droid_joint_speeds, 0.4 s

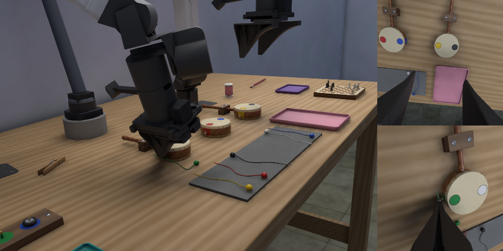R joints 39 21 105 44 75 35, 291 -24 24, -2 31 -95, -9 95 31, 0. L joints -3 -2 96 87 89 -3, 274 308 169, -1 -2 -100, 1 100 -2, 75. Camera 742 -414 256, -66 69 -30, 73 68 -6

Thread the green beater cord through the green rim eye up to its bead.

[0.00, 0.00, 0.00, 0.00, 0.00, 0.00, 1.00, 0.00, 0.00, 0.00, 0.00, 0.00, 0.00, 0.00]
